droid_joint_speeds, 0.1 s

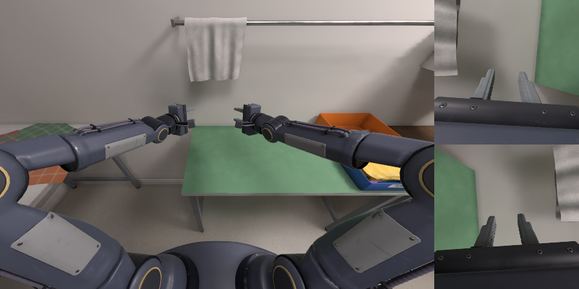R joints -4 15 11 107 -34 -6 -72, 591 -87 268, 84 43 -32, 35 1 94, 36. L joints -7 13 6 108 -32 -6 -73, 591 110 268, 87 -38 -32, -35 1 -94, 39. Torso joints 387. Base. Head 0 45. Camera 53 0 623, 71 0 -71, 0 -100 0

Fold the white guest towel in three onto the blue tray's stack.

[-0.53, 0.23, -0.72, 0.05, 0.61, -1.03, -0.71, 0.65, -0.38, 0.23, -0.54, -0.01, 0.49, -0.83, -0.63, 0.65, 0.000, 0.000, 0.000, 0.00, 0.00, 0.00]
